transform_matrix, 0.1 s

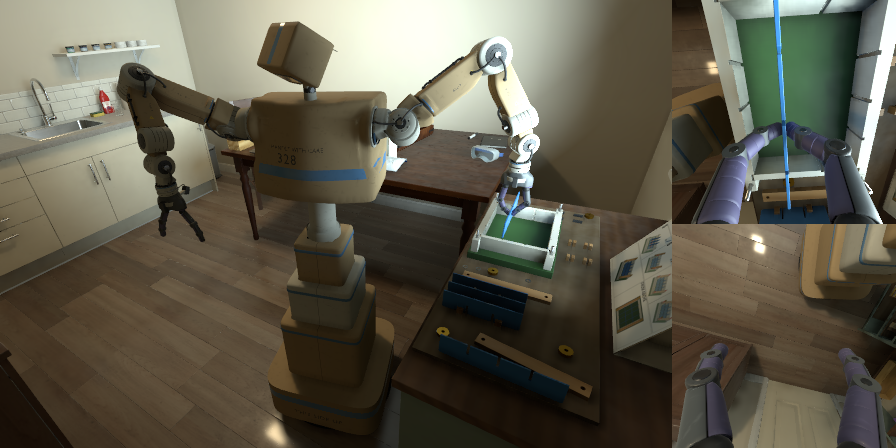R 296 -367 148, 0 0 -100, 0 100 0, 126, tips 0 -74 146, 0 74 147. L -98 631 129, -2 3 -100, 28 96 2, 0, tips 0 8 145, 0 -7 146. Base. Camera 1070 423 713, -82 -29 -49, -30 95 -6
right matrix: -1.000 0.001 -0.002 0.296 0.001 1.000 0.000 -0.367 0.002 0.000 -1.000 0.148; gripper: 0.126; thumb: 0.000 -0.074 0.146; index: 0.000 0.074 0.147
left matrix: -0.960 0.278 -0.025 -0.098 0.278 0.960 0.028 0.631 0.032 0.020 -0.999 0.129; gripper: 0.000; thumb: 0.000 0.008 0.145; index: 0.000 -0.007 0.146
base: 0.000 0.000 0.000

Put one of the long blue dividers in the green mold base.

right matrix: -1.000 0.001 -0.001 0.296 0.001 1.000 0.000 -0.367 0.001 0.000 -1.000 0.148
left matrix: -0.960 0.278 -0.025 -0.098 0.278 0.960 0.028 0.631 0.032 0.020 -0.999 0.125; thumb: 0.000 -0.006 0.138; index: 0.000 0.014 0.135
